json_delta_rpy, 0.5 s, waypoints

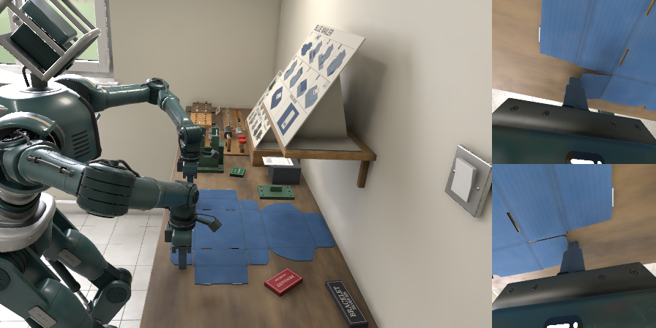R 394 -220 812, -1 -1 -100, -6 -100 1, 0. L 421 156 836, -1 2 -100, -5 -100 -2, 0. Base. Camera 390 -1093 1487, 16 90 -40, 99 -15 7

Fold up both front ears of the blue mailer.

{"right": {"position": {"x": -0.1, "y": 3.8, "z": -3.1}, "rotation": {"roll": 0.7, "pitch": -0.1, "yaw": 0.2}}, "left": {"position": {"x": -3.8, "y": -56.1, "z": 29.6}, "rotation": {"roll": -0.9, "pitch": -0.1, "yaw": -0.4}}, "base": {"forward": 0.3, "left": -0.4, "turn_left": 0.0}}
